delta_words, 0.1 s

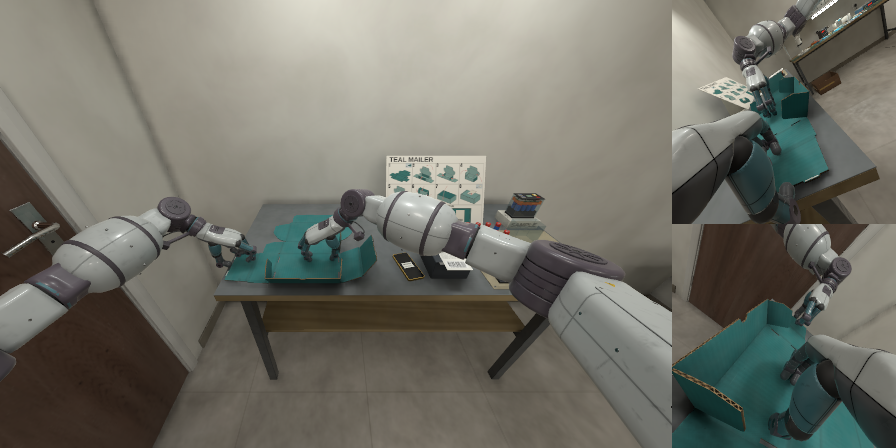R -53 535 584, -1 99 15, -100 -2 2, 59, tips 22 18 153, 30 97 154, 6 98 154. L -327 546 561, 19 98 2, -97 20 -11, 31, tips 24 -22 135, 25 -92 135, 8 -54 93. Base. Head 0 34. Camera 559, 0 56 83, 100 0 0

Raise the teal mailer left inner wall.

R right 1 down 15 tipaway 0 close 15t505508500i500500500m500500500 L right 6 up 10 away 2 tipright 1 close 4t500496498i500500500m500500500 B500500500 E499500
